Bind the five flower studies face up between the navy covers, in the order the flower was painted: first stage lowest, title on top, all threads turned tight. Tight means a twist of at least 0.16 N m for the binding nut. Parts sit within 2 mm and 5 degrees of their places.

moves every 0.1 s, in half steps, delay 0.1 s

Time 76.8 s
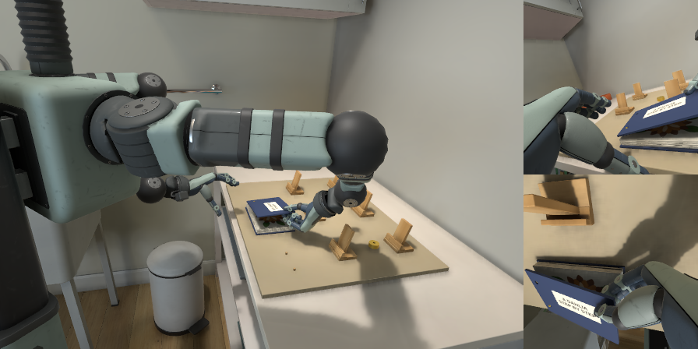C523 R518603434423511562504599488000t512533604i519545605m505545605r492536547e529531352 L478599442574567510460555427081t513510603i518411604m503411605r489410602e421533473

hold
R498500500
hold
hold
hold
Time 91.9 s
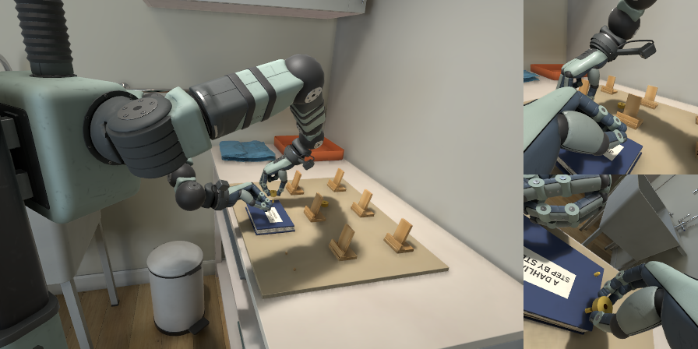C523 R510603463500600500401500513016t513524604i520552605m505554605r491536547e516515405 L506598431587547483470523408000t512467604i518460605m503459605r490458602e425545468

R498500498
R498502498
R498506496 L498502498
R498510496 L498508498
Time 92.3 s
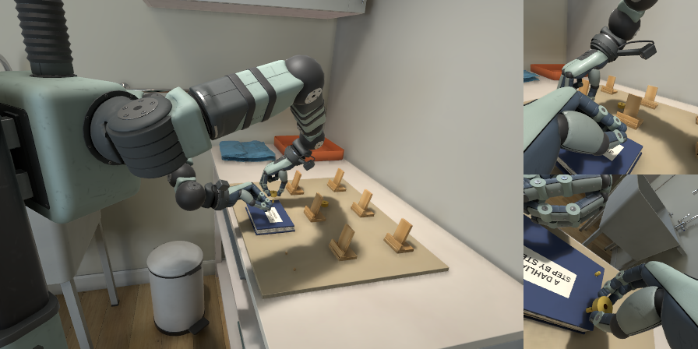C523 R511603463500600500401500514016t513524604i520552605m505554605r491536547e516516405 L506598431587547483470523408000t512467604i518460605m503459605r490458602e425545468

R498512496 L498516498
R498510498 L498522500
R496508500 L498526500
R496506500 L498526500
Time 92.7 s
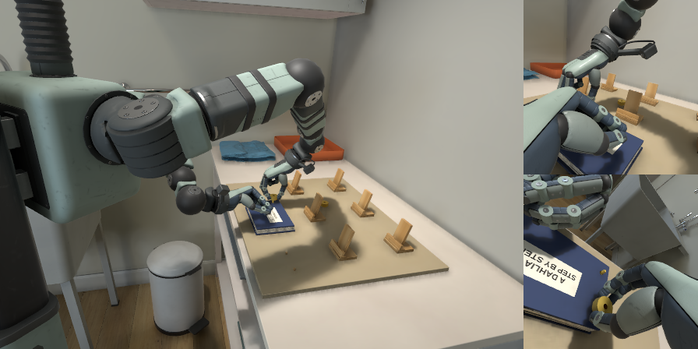C523 R511606462500600500401500514016t513524604i520552605m505554605r491536547e516517405 L506601431587547483470523408000t512467604i518460605m503459605r490458602e426546466

R498504500 L498520498
R498502498 L498514500
L498510500
L496510498
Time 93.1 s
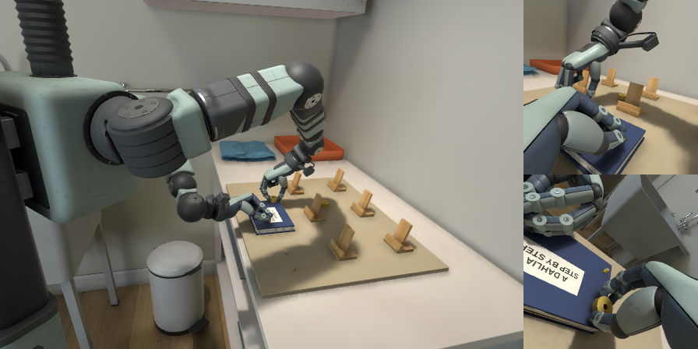C523 R511607463500600500401500514016t513524604i520552605m505554605r491536547e516518406 L506606431587547483470523408000t512467604i518460605m503459605r490458602e427548464

L496512498500500502500
hold
hold
R498498500500516500500
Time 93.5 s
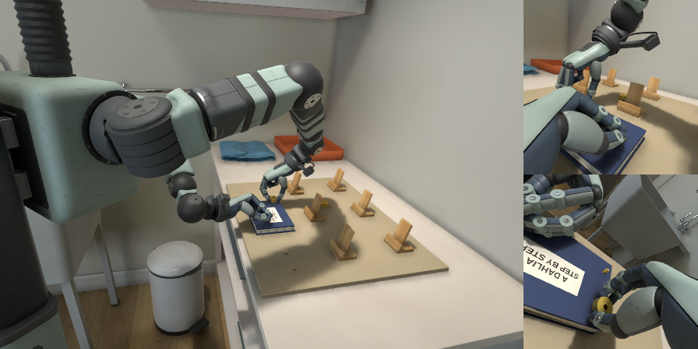C523 R511607462500600500401500514016t513524604i520552605m505554605r491536547e516518406 L506606431587546484470523407000t512467604i518460605m503459605r490458602e427548464

R498498500500538500500t501515495i498493498m501493497e523506464
R498498500500566500500
R498500500500588500500t501514496m500494498
R498500500500600500500
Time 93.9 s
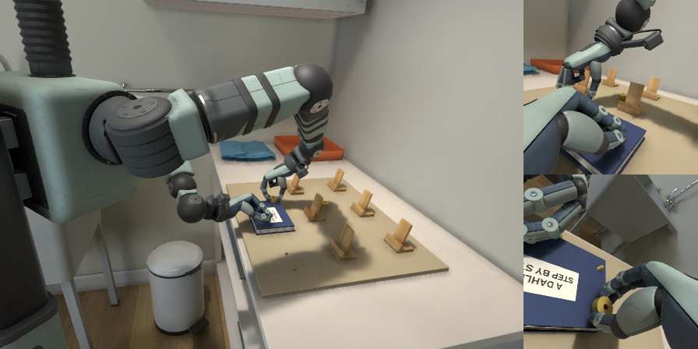C523 R510607463500600500408500540017t512524604i520552605m506554604r491536547e521519398 L506606431587546484470523407000t512467604i518460605m503459605r490458602e427549464

R498498500500604500500
R500500502500604500500e517510446
R500500502500606500500
R500500500500606500500
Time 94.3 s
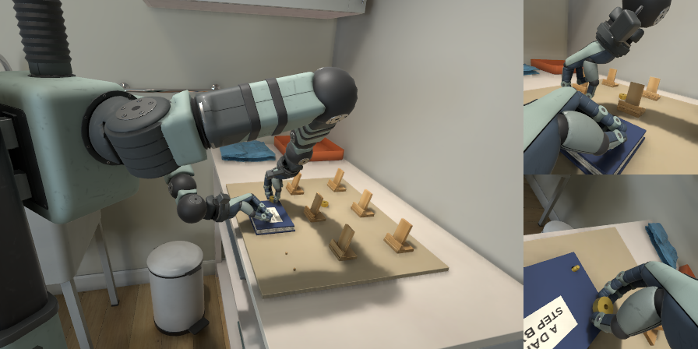C523 R510607463500600500462500592017t511524604i519552605m505555605r491536547e527520382 L506606431587547484470523407000t512467604i518460605m503459605r490458602e427549464

R500500500500604498500
R502500500500598498500e483496558
R502498500500592500500
R502498500500588500500
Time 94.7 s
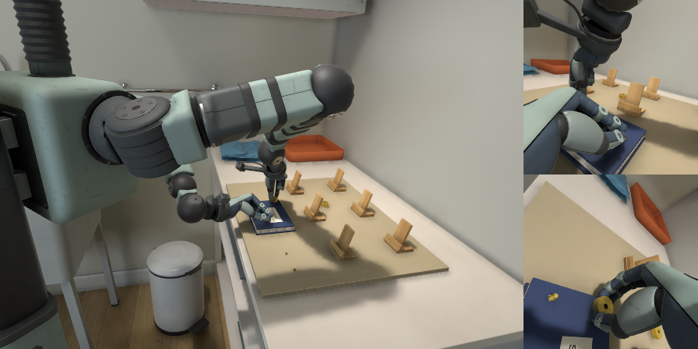C523 R510607463500600500536500593017t512525604i519553605m505555605r491536547e525519387 L506606431587546484470523407000t512467604i518460605m503459605r490458602e427549464

R500500500498588500500e446496607
R500500500498590500500
R500500498500596500500e410480610
R500498498500594498500e398468600
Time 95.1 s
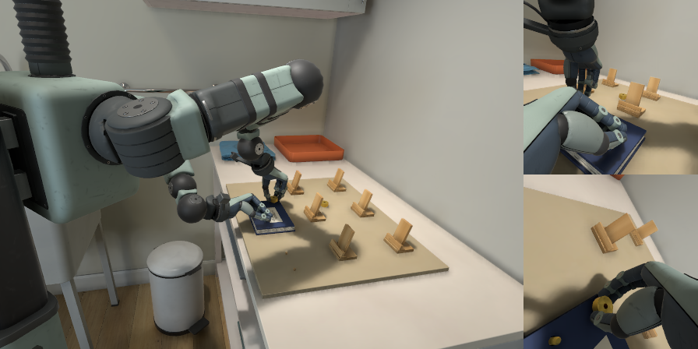C523 R510608464499600500586501551017t512525604i519553605m505555605r491536547e515518408 L506606431587546484470523407000t512467604i518460605m503459605r490458602e427549464

R500498498498572498500e417480570
R500498498500546500500t501508498i499495499m500495498e447490539
R500498496500522500500t500502500i500499500m500499500
R498498496500508500500t500499500i500501500m500501500
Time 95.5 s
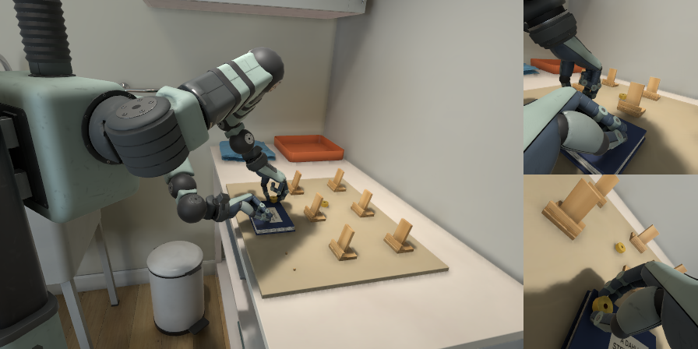C523 R511608464500600500600500500017t512525604i519553605m505555605r491536547e498513423 L506606431587546484470523407000t512467604i518460605m503459605r490458602e427549464

hold
Rt500499500m500501500
Ri500500499
Rt500496500i499503500m500503500
R500500500t500495500i499507500m500505500r500499503
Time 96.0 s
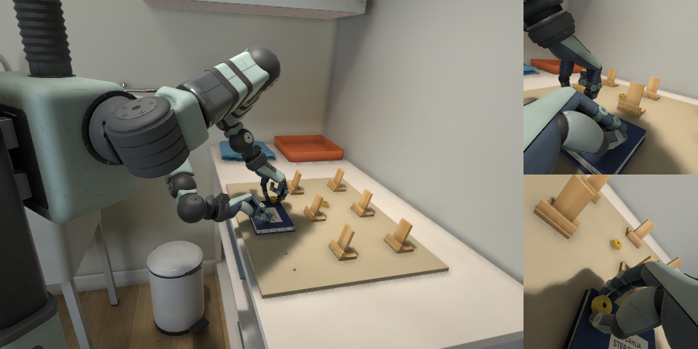C523 R511607463500600500600500497021t512523604i520556606m505558605r491536547e497513424 L506606431587546484470523407000t512467604i518460605m503459605r490458602e427549464

Rt500495500i500508500r501498505
Ri501504500m500502500r501498507
Ri501500500
Rr500500504
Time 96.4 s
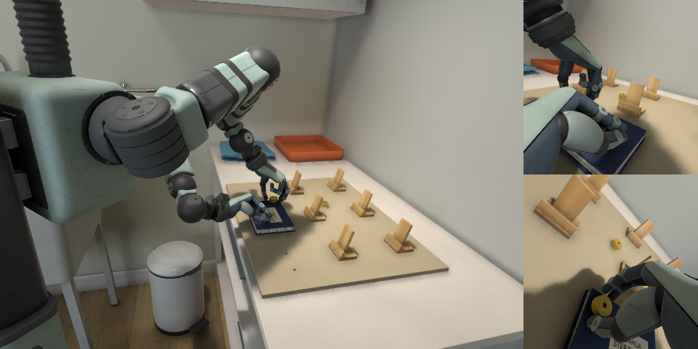C523 R511607463500600500600500497032t512518604i520563606m505562605r492534551e497513424 L506606431587546484470523407000t512467604i518460605m503459605r490458602e427549464

hold
hold
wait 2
R502500498
hold
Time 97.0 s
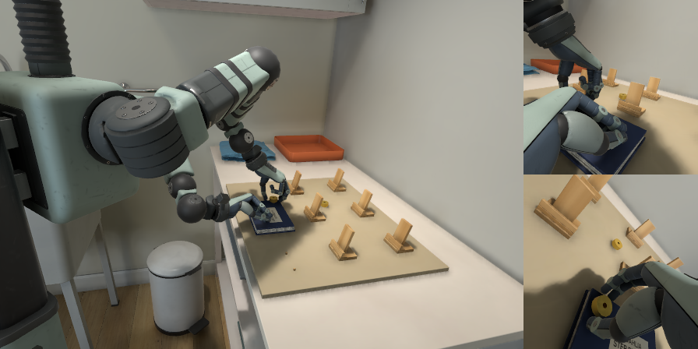C523 R511608463500600500600500497032t512517604i520562606m505562605r492534555e497513424 L506606431587546484470523407000t512467604i518460605m503459605r490458602e427549464

hold
R498500500500482500500e494484498
R498500500500462500500
R500498500500436500500
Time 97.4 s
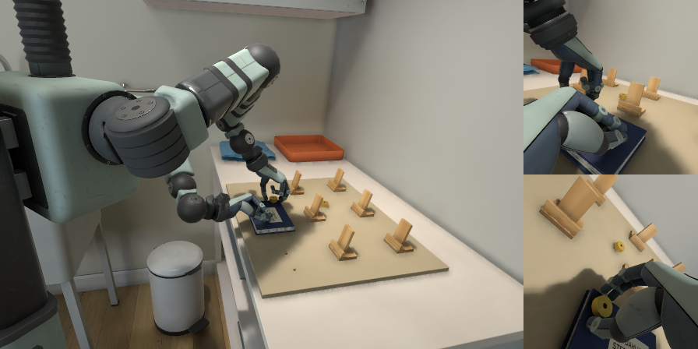C523 R511608463500600500600500506032t512517604i520561606m505562605r492534555e497512423 L506606431587546484470523407000t512467604i518460605m503459605r490458602e427549464

R502500498500414500500
R500500498500406500500
R500500498500408500500
R500500498500410500500
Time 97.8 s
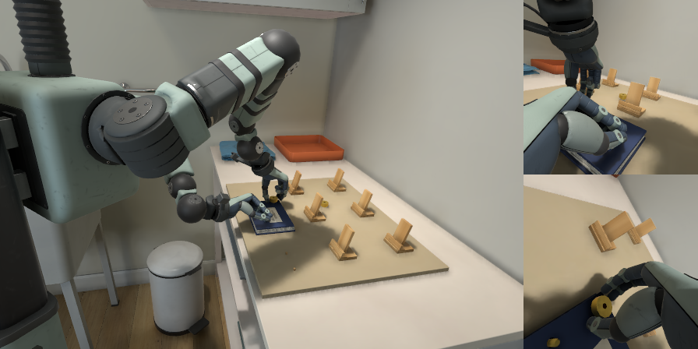C523 R511608463500600500577500563032t512517604i520561606m505562605r492534555e505505413 L506606431587546484470523407000t512467604i518460605m503459605r490458602e427549464

R500500500500410500500
R500500500500408500500
R500500500500402500500
R500498502500396500500
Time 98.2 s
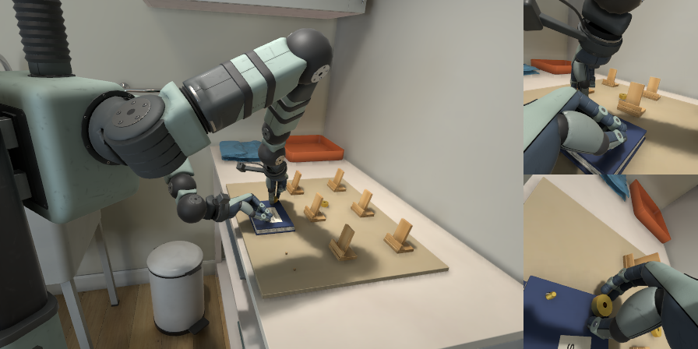C523 R511608463500600499521500598032t512517604i520561606m505562605r492534555e517505396 L506606431587547484470523407000t512467604i518460605m503459605r490458602e427549464

R500498502500394500500
R498500500500394500500
R498500500500396500500
R498500500500396500500
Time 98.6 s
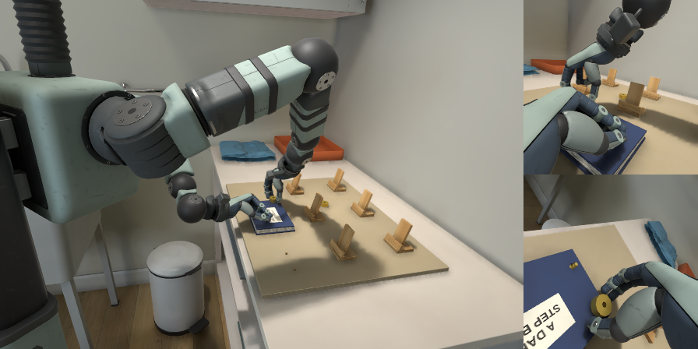C523 R511608463500600500445500584032t512517604i520561606m505562605r492534555e520509394 L506606431587547484470523407000t512467604i518460605m503459605r490458602e427549464

R496500500500396500500
R496500498498396500500
R496498498498398500500
R498498498498398500500
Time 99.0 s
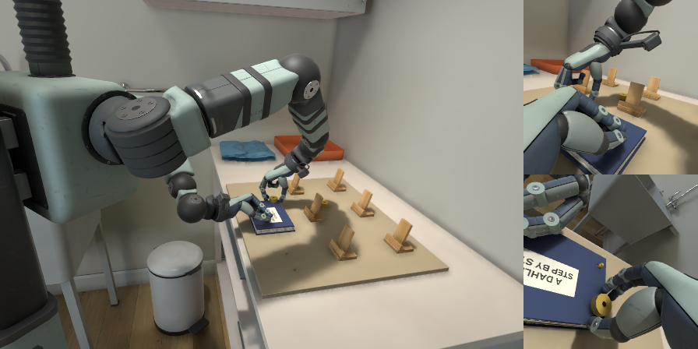C523 R511608463500600500402500521032t512517604i520561606m505562605r492534555e515515407 L506606431587547484470523407000t512467604i518460605m503459605r490458602e427549464

R498500498498398500500
R496500498500412500500
R498498498500436500500
R498498498500462500500
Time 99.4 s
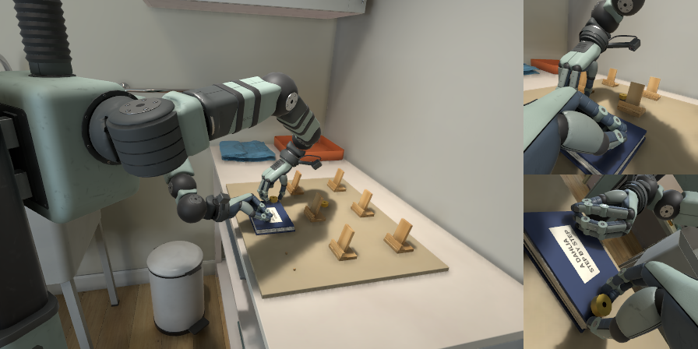C523 R511608463500600500411500454032t512517604i520561606m505562605r492534555e506525420 L506606431587547484470523407000t512467604i518460605m503459605r490459601e427549464

R498500498500484500500
hold
hold
R498498500
R500496500t500502500i500497500m500498500
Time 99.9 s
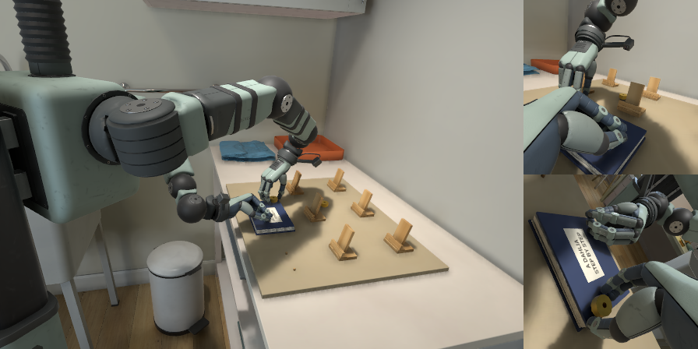C523 R511608463500600500418500443032t512517604i520561606m505562605r492534555e504527422 L506606431587547484470523407000t512467604i518460605m503459605r490458602e427549464

Rt500505500i500494500m500494500
Ri500494500
Rt500505500i500494500m500494500
Rt500504500m500494500
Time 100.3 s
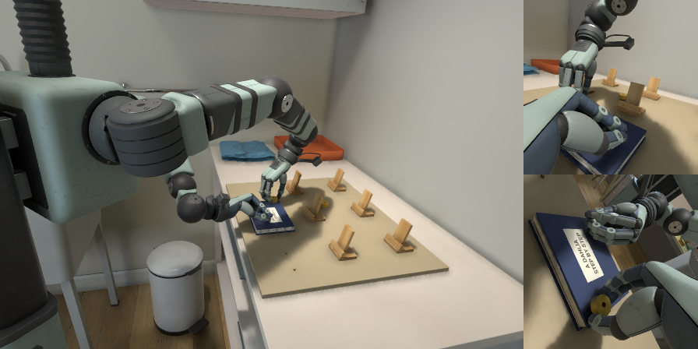C523 R511607463500600500417500444023t512521604i520556606m505557606r492534555e504527422 L506606431587547484470523407000t512467604i518460605m503459605r490458602e427549464

Rt500504500i500499500m500499500
Rt500503499i499496499m500498499
Rt501508498i499494498m500495498r500500498
Rt501513496i498491497m499492497
Rr500500497
Rt501514496i499491498m499492497
Rm500492497r500500498
R498500500500502498500r500500498
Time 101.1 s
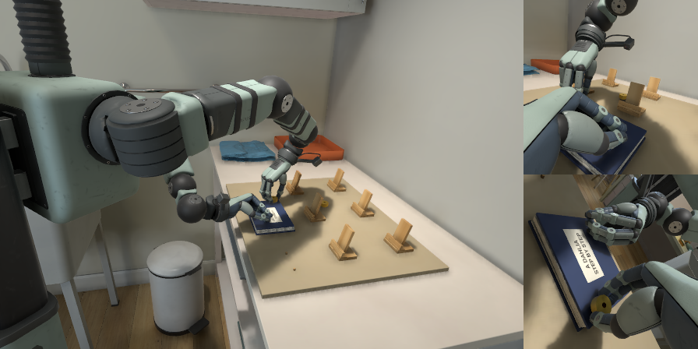C523 R511607463500600500417500444018t512524604i520554606m505555605r492534552e504527422 L506606431587547484470523407000t512467604i518460605m503459605r490458602e427549464

R498500500500516500500i498491497r500500498
R498500500500536500500
R500500498500566500500r500500498
R500500500500590500500
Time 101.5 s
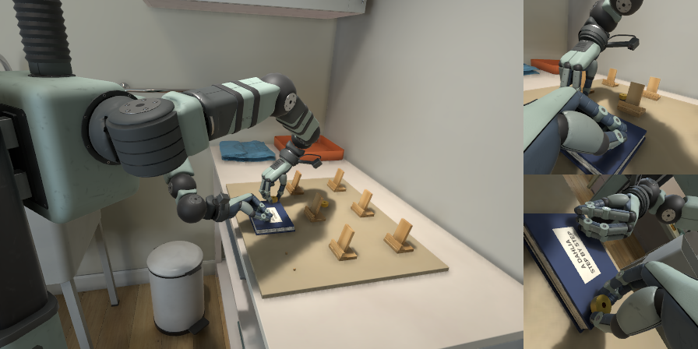C523 R511608463500600500408500461017t512524604i521554606m505554605r492534550e506526420 L506606431587547484470523407000t512467604i518460605m503459605r490458602e427549464

R500500500500602500500
R500500500500606500500r500501498e543456427
R500500500500606500500
R500500500502606500500
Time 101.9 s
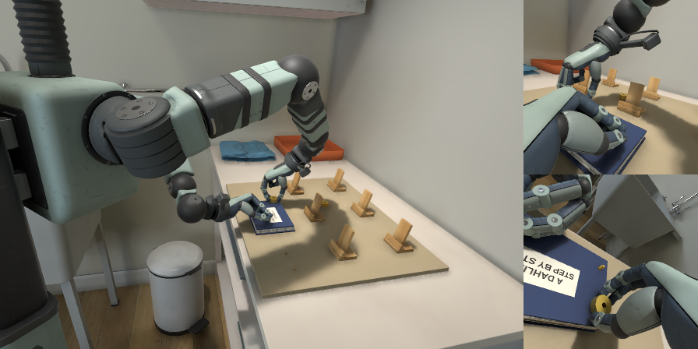C523 R511608463500600499407500535017t512524604i520554605m505554605r492535548e515516407 L506606431587547484470523407000t512467604i518460605m503459605r490458602e427549464

R500500500502606500500
R500498500500606500500r500501500
R500500500500606500500
R500500500500606500500
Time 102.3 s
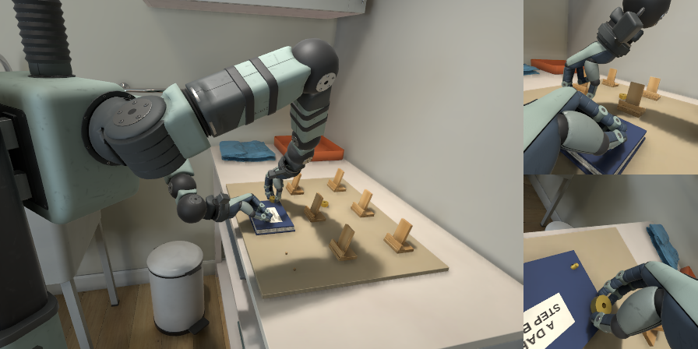C523 R511608463500600499460500592017t511524604i520553605m505554605r492535547e520509394 L506606431587547484470523407000t512467604i518460605m503459605r490458602e427549464

R500500500500604500500e490486510
R500500500500600498500
R498498500500596498500
R498498500502592500500
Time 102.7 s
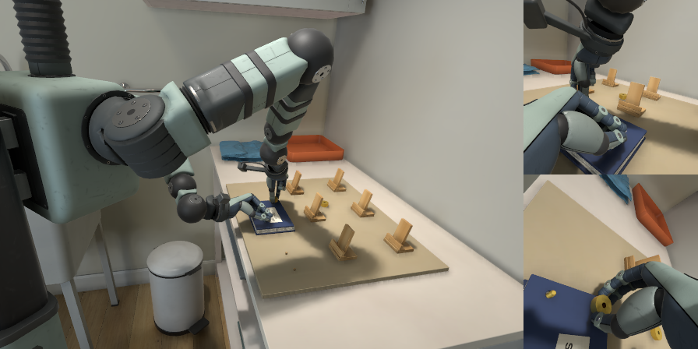C523 R511608463500600499535501594017t512524604i520554606m505554605r492536547e517505395 L506606431587547484470523407000t512467604i518460605m503459605r490459601e427549464

R500498500502578500500
R498498500500558500500t503513496m500494497
R498498500500536500500t501506499i499496499m500497499
Rt499500500i500501500m500499500
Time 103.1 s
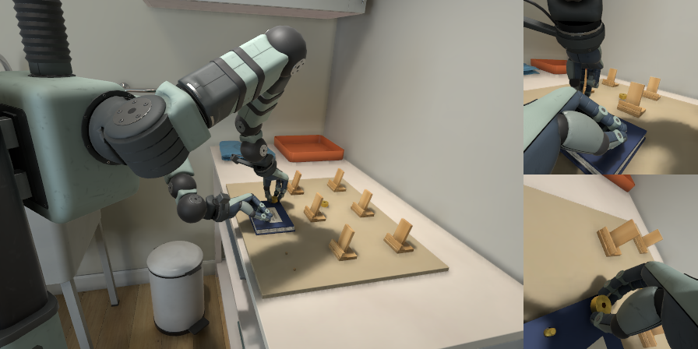C523 R511608463500600500576500565017t512524604i520554606m505554605r492536547e508504409 L506606431587546484470523407000t512467604i518460605m503459605r490459601e427549464

R500498500t500499500m500501500
Ri500501500
Rt500499500m500501500
Rt500499500i500501500m500501500
Rt500495500i500506500m500506500r500500501
Rt501494500i499507500r500499504
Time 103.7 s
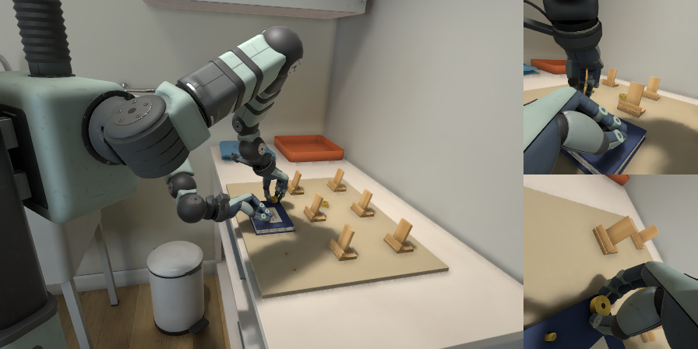C523 R511607463500600500578500562022t511521605i521556606m505556606r492536547e506504411 L506606431587547484470523407000t512467604i518460605m503459605r490458601e427549464

Rt501496500i499505500r500498505
Rt501499500r500498505
Rr500499504
Rr500500503
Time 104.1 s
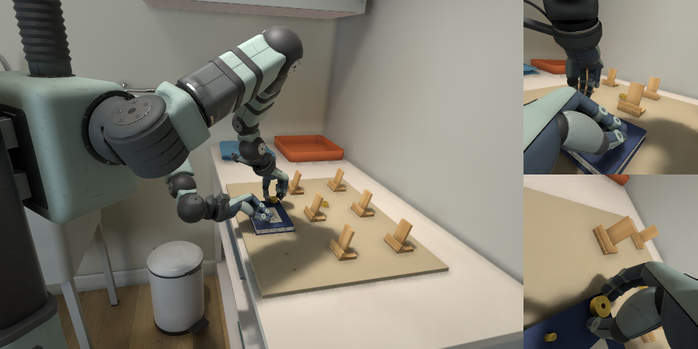C523 R511607463500600500578500562033t512517605i520562606m505562606r492534552e506504411 L506606431587547484470523407000t512467604i518460605m503459605r490458601e427549464

hold
hold
R498500500500486500500
R498500500500466498500
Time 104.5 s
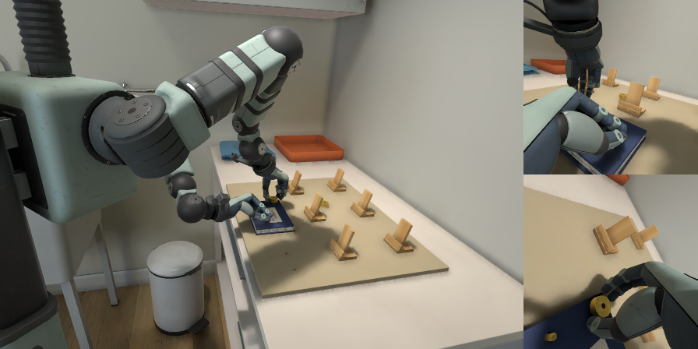C523 R511608463500600500577500563032t512517605i520562606m505562606r492534555e506504411 L506606431587547484470523407000t512467604i518460605m503459605r490458601e427549464

R500500498500440498500e545504441
R500502498498420500500
R502500498500408500500
R500498500500402500500
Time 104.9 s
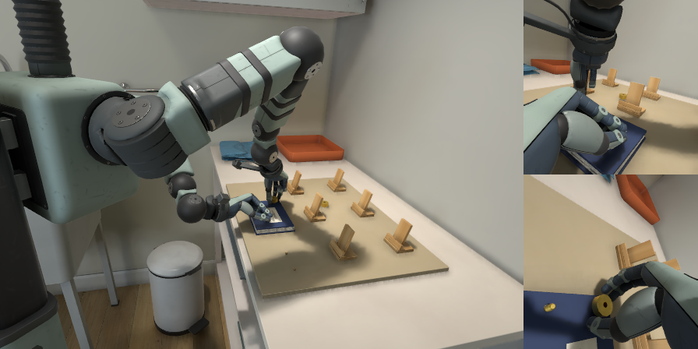C523 R511608463500600499539501592032t512517605i520562606m505562606r492534555e514504400 L506606431587547484470523407000t512467604i518460605m503459605r490458602e427549464

R500498500500402500500
R500500502500402500500
R498500500500400500500
R498500500500400500500
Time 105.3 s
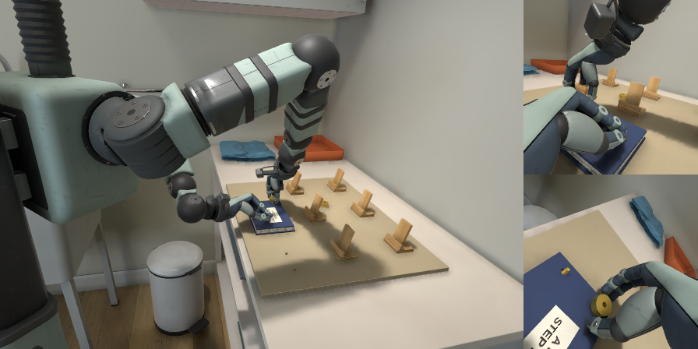C523 R511608463500600500468501595032t512517605i520562606m505562606r492534555e520507392 L506606431587547484470523407000t512467604i518460605m503459605r490458601e427549464

R498500500500400500500
R498500500500402502500
R498500498498402500500
R496500498498402500500
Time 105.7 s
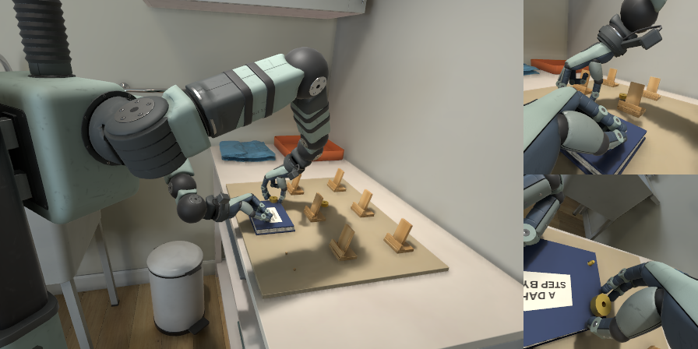C523 R511608463500600500412500548032t512517605i520562606m505562606r492534555e517512401 L506606431587547484470523407000t512467604i518460605m503459605r490459601e427549464

R496498498500402500500
R498500498500402500500
R498500498498404500500
R496500498498408500500t500502500i500497500m501498500
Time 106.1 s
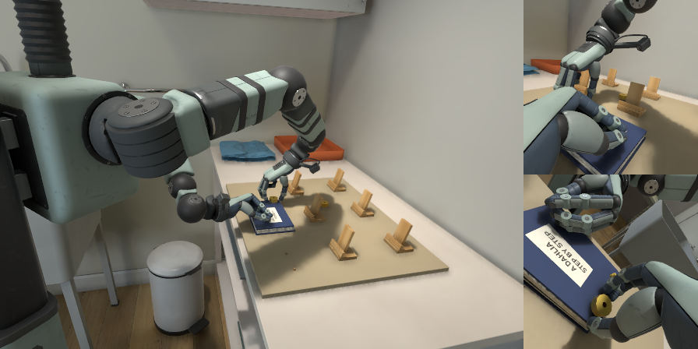C523 R511608463500600501403500476032t512517605i520562606m505562606r492534555e510521415 L506606431587547484470523407000t512467604i518460605m503459605r490459601e427549464

R496498500500428500500t500505500i500493500m501494500e461526541
R498498498500450498500
R498498498500474498500t500505500i500493500m500494500
Rt500505500i500493500m500494500
